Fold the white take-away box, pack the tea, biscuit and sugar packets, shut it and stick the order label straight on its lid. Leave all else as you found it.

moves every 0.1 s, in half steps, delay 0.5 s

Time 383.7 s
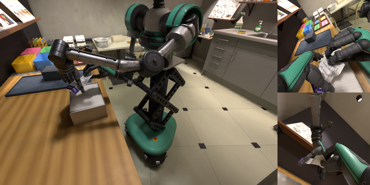C536 R439572387412526462476404489000t515544623i521556624m504558624r487556621l473557609e483594494 L428584384513599506555498417096t516512623i521394624m504394625r487393622l472395602e511553376

L501460475498494500500t499497501i500502501m500503500r500502500l500502501
L510484471496492501500i500503501m500503500r500503500l500502501
L518500472494492501500t500495501i500505501r500501500l500501500e530512467
L522510471492490502500t500495501i500503501r500504500l500503502
L523512473494490501500t500492502i500503501m500501501r500506500l500504502
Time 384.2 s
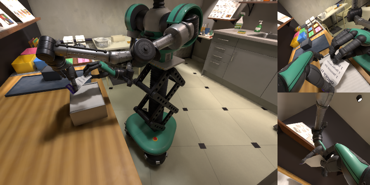C536 R439572387412526461476404489000t515544623i521556624m504558624r487556621l473557609e483594494 L425578382512599505540500409096t516512623i521395624m504394625r487393622l472396602e503542380

L523512473494490501500t500497500i500504500m500505500r500503500l500500501
L523510473494490501500t500497500r500504500l500501501
L523510473494490501500t500499499i500502499m500504500r500504500
L522512471494490501500t500498499i500503499m500505500l501504502
L522512471494490501500t500497500i500504500m500505500r500504500
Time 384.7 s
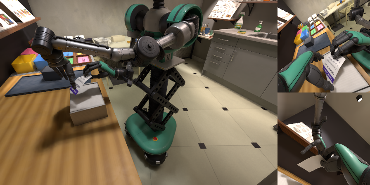C536 R439572387412526461476404489000t515544623i521556624m504558624r487556621l473557609e483595494 L428574375511599502546497411092t515506624i521400626m504397625r488397622l472398604e508542374

R500500500 L521512473494490501500t500495500i500505500m500505500r500504500l500504502
R496504499502500491500e493496497 L521512473494492499500t500495500i500505500m500505500r500504500l500504502
R491508496507500484500e489494494 L523512473494492499500t500496500i500505500m500505500r500504500l500504502
R491508496510500479500e494496493 L523512473494490501500t500496500i500504500m500505500r500504500l500504502
R491510496510500478500e494498491 L523512473494490501500t500496500i500505500m500505500r500504500l500505501
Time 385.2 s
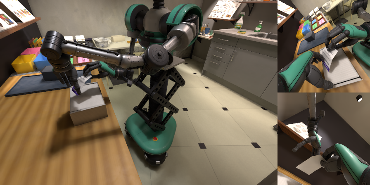C536 R439572387412526461476404489000t515544623i521556624m504558624r487556621l473557609e483595494 L433577368510599498554493416082t515501624i521405625m504403625r488404622l472402606e516547369

R491510494510500478500e486494491 L522510471494490501500t500496500i500504500m500505500r500504500l500505501
R489510494510500479500e481492490 L519510473494492501500t499500500i500501500m500501500r500505500l500504500
Re489494494 L513506485496494501500t500495500i500503500m500501500
R498502500501500496500 Lt500499500i500501500m500502500r500501500
L500498500t500498500i500502500m500501500r500501500
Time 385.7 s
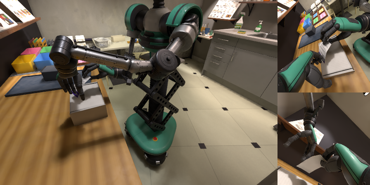C536 R437574387415536463467407485000t515544623i521556624m504558624r487556621l473557609e481594493 L439580360510599493561488422067t515494624i521413625m504412625r488411622l472408608e523550365

Li500499500m500501500
hold
hold
R502498500
hold
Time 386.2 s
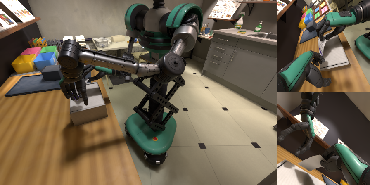C536 R435576386420549465455413480000t515544623i521556624m504558624r487556621l473557609e479593492 L443582355509599490566486426058t515489624i521417625m504416625r488416622l472414609e529552362

Li500501500
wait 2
R501500496511514504500t501508497i500496498m500498499e488488472
R501500494522528506500t501511496i500494498m500497499e478474445
R500498492524534507500e476464436
R500500492524532507500i499493498e481462439
R501508494520526506500e485466450
R504516499513518505500e489474466 L499500504
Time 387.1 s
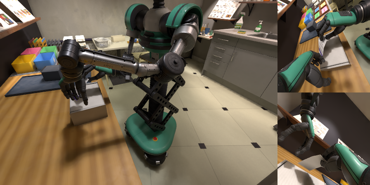C536 R436576386420549465455413480000t515544623i521556624m504558624r487556621l473557609e479593491 L443582355509599490566486426057t515489624i521417625m504417625r488417622l472414609e529552362

R509522502507510503500e488484482 L492504518
R511528506r500499500e487492495 L480508533
R514530509m501497498e486496501 L476510540
R516530509e488494501 L476508542
R518530508e489494498 L476510542
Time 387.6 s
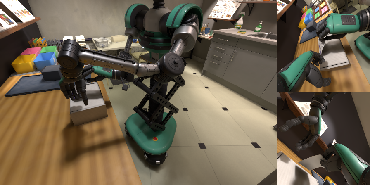C536 R435577385413549494454414476000t515546623i521556624m504558624r487556621l473557609e474584477 L443582355509599490566486426057t515489624i521417625m504417625r488417622l472414609e529552362

R518530508e491494498 L478512541
R516532507e491492496 L478514539500502500500
R511530506e493492495 L480516539
R505518503e495496497 L480520539
R502506502 L485522536
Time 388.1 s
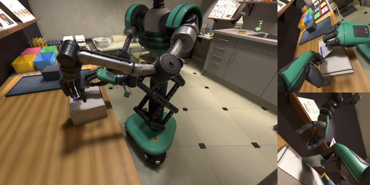C536 R439585386412547501454415475000t515545623i521556624m504558623r487555621l473557609e470582475 L438584363509599490566486426057t515489624i521417625m504417625r488417622l472414609e526554365

L490514522
hold
hold
hold
hold
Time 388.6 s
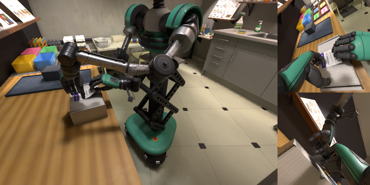C536 R442592388412547501454415475000t515546623i521556624m505558623r487555621l473557609e468580474 L433589373509599489565486426057t515489624i521417625m504417625r488417622l472414609e522556369

hold
hold
L502498500
hold
hold
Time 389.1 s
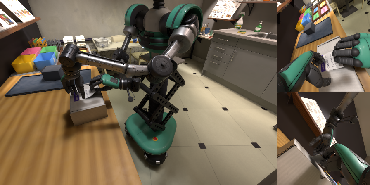C536 R442592388412547501454415475000t515546623i521556624m505558623r487555621l473557609e468580474 L432590376509599489566486426057t515489624i521417625m504417625r488417622l472414609e521557370

hold
L500510502
L500520502
L500526500
R500498500t502507497i500494498m500497499 L500524500
R498496500t501502499i500498499m500499500 L500514500
R498494498t500499500i500501500m500501500r500501500 L502508500i500499500
R497494497m500502500r500502500l500502500 Li500498500
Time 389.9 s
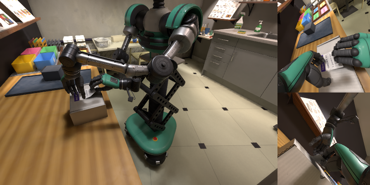C536 R442592388412547501454415475000t515546623i521556624m505558623r487555621l473557609e468580474 L432591376509599489566486426057t515489624i521417625m504417625r488417622l472414609e521557370

R497492497r500501500l500501500
R496492499t500499500i500501500m500502500r500501500l500502500
R498492500498496498500t500498500i500502500m500503500r500502500l500503500 Li500497501
R512494510487480495500t500488500i500507500m500507501r500508500l500507500
R527494523475464489500t500489500i500504500m500503501r500505500l500505500 Lm500498501
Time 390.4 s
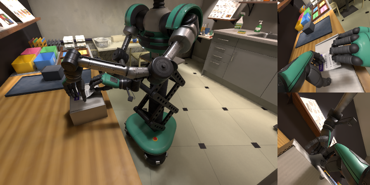C536 R442592388412547501454415475000t515544623i521557624m505558623r487555621l473557609e468580474 L432595376509599490566487426056t515489624i521418625m504418625r488417622l472414609e522559370

R533492532472454485500t499486500i500506501m500506502r500507500l500507500 Li500497500
R530490537478450484500t499490499
R521486541491448486500t499490499i500504501m500504501r500505500l500505500e432490602 Li500497500
R512486547501444487500t499493499i500503500r500504500l500503500e423470610 L502506500m500499500
R503486551508444488500t500499501i500503500r500504500l500503500e423454619 L509492502
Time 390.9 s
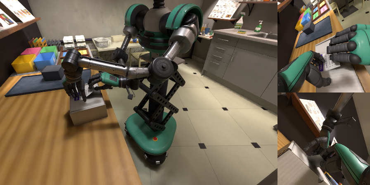C536 R442590388413549495454415476008t516538624i521560624m505562623r487559621l473562609e466581477 L432595376508599490565487426056t515489624i521418626m504417625r488417622l472414609e522559370

R497488554510444488500i500504500m499503500r500504500l500504500e431440625 L518478506i500499500
R491484561510446490500e440422629 L534476513i500501500m500501500
R484486571510450492500t500499500i500504500m500504500r500504500l500504500e453406637 L545486521
R472488582512454491500t500499500 L536494515
R464490589514456491500t500498500i500502500 Li500501500
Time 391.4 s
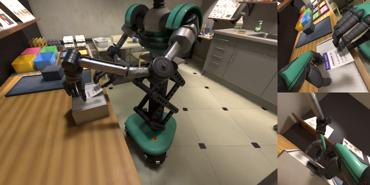C536 R449587396433556452456417466032t515521623i521567625m505569625r487567621l473570609e450581502 L432594376508599490566487426058t515489624i521416626m504416625r488417622l472414609e522559370

R456490593514458491500t500498500i500502500m500502500r500502500l499503500
R458490589513460493500t500498500i500502500
R474494559509474496500
R489500523
hold
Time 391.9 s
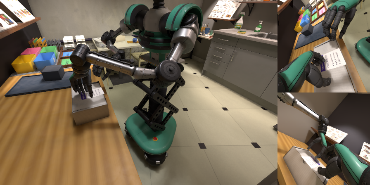C536 R448584412465566433471425441037t515521624i521573625m504573625r487573621l473575609e437560537 L440591379509599489566486426058t515489624i521416626m504417626r488417622l472414609e529561367

hold
R498500500
hold
L514500509
L542504524500498500500
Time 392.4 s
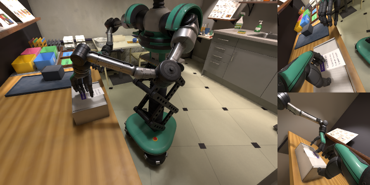C536 R442583430487573433486432428041t515519624i521575625m504575625r487575621l472578609e442540560 L440591380509599489565486426057t515489624i521417626m504417626r488417622l472414609e529561367

L558508531
L558510531500498500500e558516486
L544510523500498500500
L525512513
L509512504
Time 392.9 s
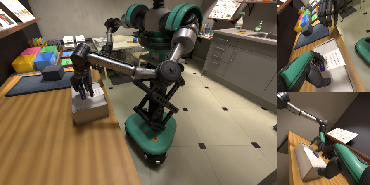C536 R442583430487573433485432428041t515519624i521575625m504575625r487575621l472578609e442540560 L441591380509599489565486426057t515489624i521417626m504417626r488417622l472414609e530561367

L500508498
L497504497
hold
hold
L498502498
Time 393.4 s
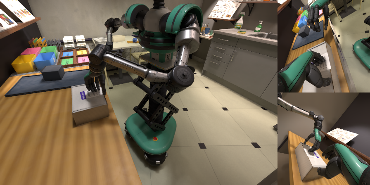C536 R442583430486573433485432428041t515519624i521575625m504575625r487575621l472578609e442540560 L453593386509599489567486427057t515489624i521417626m504417626r488417622l472414609e542565364

hold
L497502495
L495504495
hold
hold
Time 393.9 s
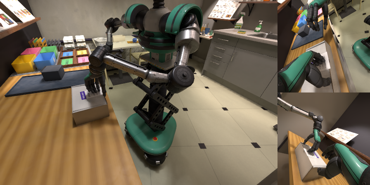C536 R442583430486573433485432428041t515519624i521575625m504575625r487575621l472578609e442540560 L453595386509599490567486427057t515489624i521417626m504417626r488417622l472414609e542565364

L500502498i499499500
Li499499499
hold
L500494498i499499500
L500486500t500503500i499496500m500498500r500497500
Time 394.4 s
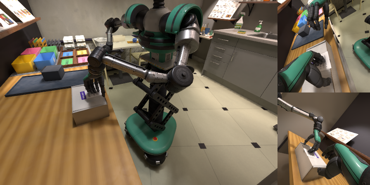C536 R442583430486573433485432428041t515519624i521575625m504575625r487575621l472578609e442540560 L452595385509599490567486427057t515489624i521418626m504417626r488417622l472414609e541565365

L497486505502504502500i500497500
L496494509503508503500m500497500l500497500
L494500511505510503500t500503500i501497501m500496500r500497500l501498501
L492502512505512503500i501498501m500497500l500496500
L492502510505512503500t500505500i500496500m500496500r500495500
L492502512505510503500t500503500l500497499
L494502511505510503500t500505500i500495500m500495500r500495500l500495498
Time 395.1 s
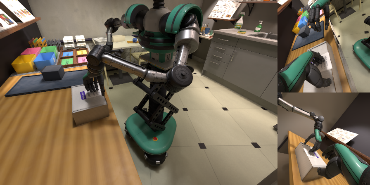C536 R442583430486573433485432428041t515519624i521575625m504575625r487575621l472578609e442540560 L451593386508599490565487425062t515492624i520414625m504415625r488414622l472414609e540565364

L494502511505510505500i500497500m500497500r500497500l500496499
L494500511505512505500t500505500i500495500m500495500r500495500l500495498
L492500512505512503500i500497500
L492502512505510503500t500505500i500495500m500495500r500495499l500496498
L494502511505510503500i500497500
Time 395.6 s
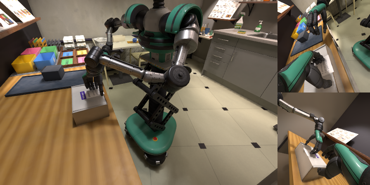C536 R442583430486573433485432428041t515519624i521575625m504575625r487575621l472578609e442540560 L449594389505600494558492419071t515496625i521410625m504410626r488409622l472409608e538566366

L496504509503508503500t501504500i500497500m500496500r500496500l500497498
L495506507502506502500
L497510505502504502500r500499500
L498510500
hold
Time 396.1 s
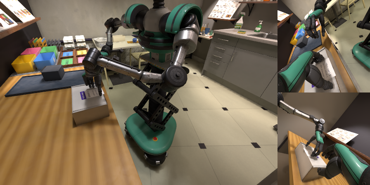C536 R442583430486573433485432428041t515519624i521575625m504575625r487575621l472578609e442540560 L447594392501600498550498413086t514504625i521402626m504403626r488402622l473403606e536566367

L502502500
hold
hold
L500502500t500498500i500502500m500502500r500502500l499498499
L500502500502500502500t500497501m500501500r500505500l499500500
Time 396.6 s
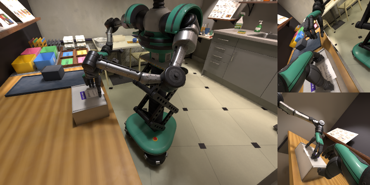C536 R442583430486573433485432428041t515519624i521575625m504575625r487575621l472578609e442540560 L446596393499600500546500411091t515507625i521400625m504400626r488400621l473403606e535567368

Lt500496501
Lt500496501i500501501m500501500
Li500501500
Li500501500r500502500l500499500
hold
hold
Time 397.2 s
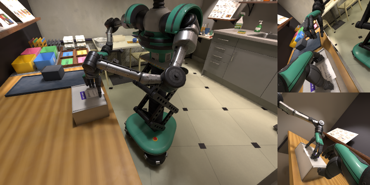C536 R442583430486573433485432428041t515519624i521575625m504575625r487575621l472578609e442540560 L446596393499600501546501411089t515505625i521402626m504401625r488402621l473404607e536568368

hold
hold
hold
hold
hold
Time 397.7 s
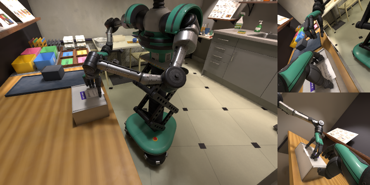C536 R442583430486573433485432428041t515519624i521575625m504575625r487575621l472578609e442540560 L446597393499600501546501411086t515503625i521403626m504401625r488406621l473405607e536568368

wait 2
Lt500497500i500501500
L500498500m500501500
hold
Lt500498500i500501500m500502500l500501500
Lt500498500r500501500
Li500501500
Lt500498500i500501500m500501500r500502500l500501501
Li500501500m500501500
Lt499503499m500502500r500503500l500504502
Lt499501499i500503500m500505500r500504500
Lt500500499m500505500
Lt500497500i500503500m500505500
Lt500496500i500503500m500505500
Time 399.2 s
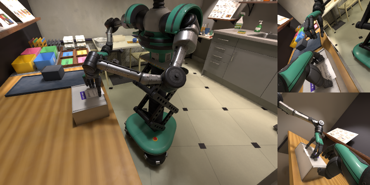C536 R442583430486573433485432428041t515519624i521575625m504575625r487575621l472578609e442540560 L446596393499600501546501411078t516498626i521406626m504403625r488408621l473406607e536568368

Lt500496500
Lt500500499i500499500m500501500
Lt500495500i500501500m500501500
Lt500498500i500503500m500501500r500501500l500501500
Lt500496501i500501500
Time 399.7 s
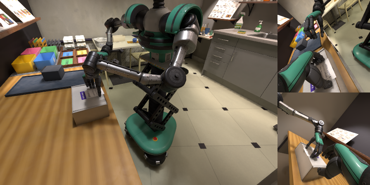C536 R442583430486573433485432428041t515519624i521575625m504575625r487575621l472578609e442540560 L446596393499600501546502411074t515498625i521409626m504409625r488412621l473410609e536568368

L502500498t500495500i500501500m500502500
Lt500494500i500501500m500502500
L502500500502502500500
Lt500498500r500505500l500504500
Lt500501500i500499500
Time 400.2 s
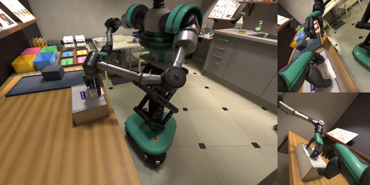C536 R442583430486573433485432428041t515519624i521575625m504575625r487575621l472578609e442540560 L446596393499600501546501411065t515493624i521412626m504413625r488412621l473411609e536568368

Lt500502500
Li500498500m500501500
Lt500503500
hold
hold
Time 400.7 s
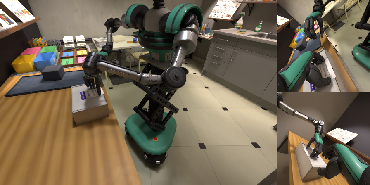C536 R442583430486573433485432428041t515519624i521575625m504575625r487575621l472578609e442540560 L447596393499600502545502411060t515488625i521413626m504414625r488415621l473414609e536568368

L497500497
L495502495
L493502495
L495502495500502500500t500499500
Lt500498500i500501500
Lt499497500i500502500r500496500l500496500
Lt499499500
hold
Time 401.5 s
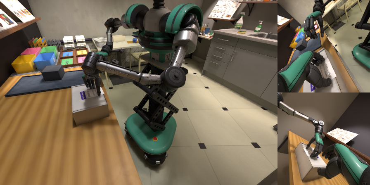C536 R442583430486573433485432428041t515519624i521575625m504575625r487575621l472578609e442540560 L446596393499600502545502411064t515491625i521411626m504413625r488417621l473415609e535567368

Lt499500500
L500502502t499501500i500499500
L503502503m500500499
hold
L502504500m500499500
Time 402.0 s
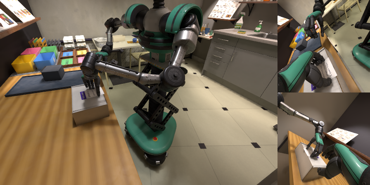C536 R442583430486573433485432428041t515519624i521575625m504575625r487575621l472578609e442540560 L446596392499600502545502411062t516490625i521413626m504414625r488414621l472411609e534567369

L503504497
L505504493t500499500
L504504491
L504504491t501501500
hold
Lt500502500i500501500m500503500r500506500l500503501
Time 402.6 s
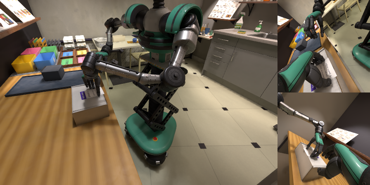C536 R442583430486573433485432428041t515519624i521575625m504575625r487575621l472578609e442540560 L446596393499600502545502411063t515491624i521412626m504414625r488413621l472411609e535567368

Lt500506500i500503499m500500501r500499500l500500501
Lt500507500m500499500r500498500
L503500497t500508500
L503490495500500498500i500504500l500498499
L503480485497496497500t501498500m500501500r500505500l500501499
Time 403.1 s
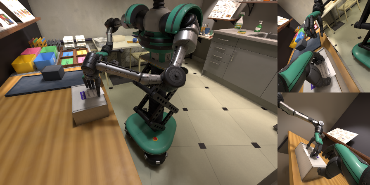C536 R442583430486573433485432428041t515519624i521575625m504575625r487575621l472578609e442540560 L446596391499600502544502410060t515488624i521411626m504413625r488413621l472411609e535567368

L503476467489486494500t501489500i500505501m500503500r500506500l500504499
R510502490498508500500t500501500i500499500m500499500r500499500l500498500 L503480446484476491500t501484500i500507501m500504500
R535514464493526504500 L505488436486476491500t501483499i500508500m500505500r500499500l499498499
R555524443487542507500t500502500r500498500l500497500 L505494427491480494500t499504500i501500500m500501500l499497500
R560528434485550507500t501507499i500497499m500498499 L504500423495482495500i500497500l500498500
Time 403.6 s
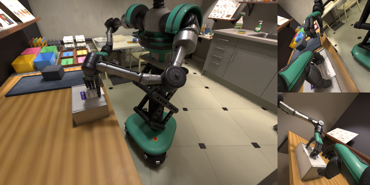C536 R442583430486573433485432428041t515519624i521575625m504575625r487575621l472578609e442540560 L447596391499600502545502411067t515495624i521412625m504413625r488413621l473413610e535567368

R555526433485552507500t500501500i500499500m500499500r500498500l500498500e515636368 L505502429495484497500
R545524433487550507500t500504500i500497500m500498500e538624361 L505508446495488497500i500499500
R534522431487548507500t500499500i500501500m500500501e557608363 L503510465496492499500
R524522429485548507500t500501500i500499500r500498500l500498500e570588367 L501512484498496498500
R516520431487546507500t500506499i500497500m500498500e574566376 L501512494
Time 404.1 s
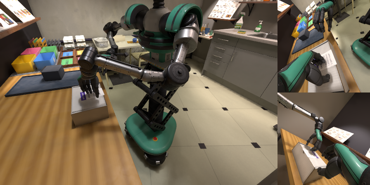C536 R447585423474569433476428435039t515520624i521574625m504574625r487574621l472576609e439551550 L448592377506599492559490420045t516479624i521421625m504418625r488417621l472414609e536562364

R509516437489540504500t500501500i500497500m500497499e567542394 L500512500
R501514449491530504500t500504500 L500508500
R491510465t500498501m500499500 L500506502
R486508481500504500500
R488502492
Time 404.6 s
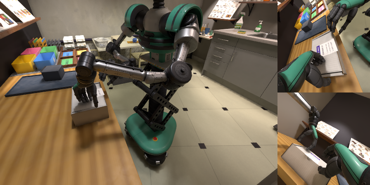C536 R455591406443559444456419460034t515523624i521572625m504573626r487572621l472574609e450581516 L449594364510599490566486426057t514489624i521417626m504417625r488416621l473414609e537560363

R496500499500500500500
Rt500499500 Lm500499501
R500500500
R501500496500502500500 Li500498500
R501500485500504500500
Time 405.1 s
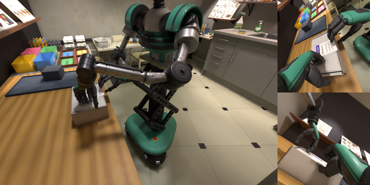C536 R454595394430554454451416476029t515526624i521569625m504570625r487570621l472572609e460587499 L449595364509599490566486426057t514489624i521418625m504418625r488416621l473414609e537561363

R502500481500506500500 Lm500498501
R497500486 Li499498500
R494500493
R493500497
R496498499 Li500499500
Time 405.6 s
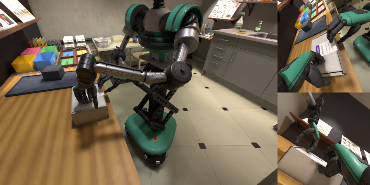C536 R454595394429554454451416476030t515524625i521569625m504570625r487570621l472572609e460587498 L448595364509599490566486426056t514489624i521418625m504418625r488416621l473414609e537561363

R496496499
R498492498
R498490498 Lm500497501
R495490497 Lm500497500
R493490497 Li501499500
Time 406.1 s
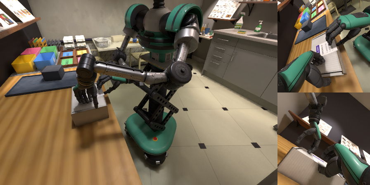C536 R453595391428554457450416478030t515524625i521569625m504570625r487570621l472572609e462587495 L448595364509599490566486426057t514489624i520417625m504418625r488416621l473414609e537561363

R491492498
R489492498
R485494499
R480496500 Li501500500
R480498500t500504499 Li500501500
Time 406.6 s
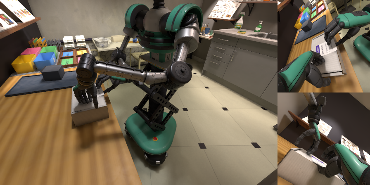C536 R452593391428554457450416478031t515524625i521569625m504570625r487570621l472572609e462587495 L448595364509599490566486426057t514489624i520417625m504418625r488416621l473414609e537561363

Rt500505499 Lm501499501
Rt500506499 Lm501500501
Rt500506499 Li500501500
Rt500507499 L502506500500500498500
Rt500508499 Lm501501501
